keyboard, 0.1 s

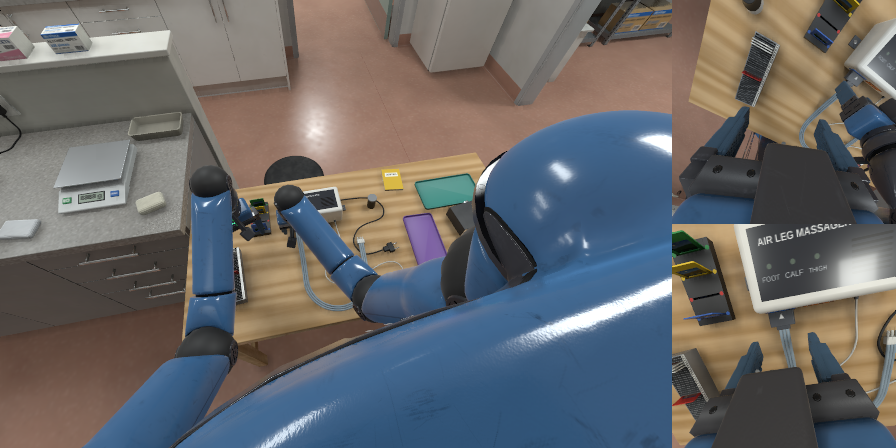R -127 799 474, -4 98 21, 98 0 20, 66. L -251 671 367, 0 100 0, 84 0 54, 94. Camera 891, 0 85 52, 100 0 0

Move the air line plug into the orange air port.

R> f12 w6
